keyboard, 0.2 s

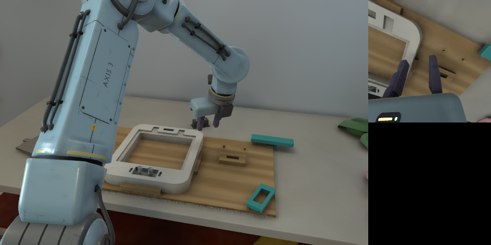R 88 417 797, -11 96 26, 92 0 40, 39. Base. Camera 507, 0 46 89, 100 -1 0

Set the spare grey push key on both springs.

> a4 f1 w15 k1 q8 l1
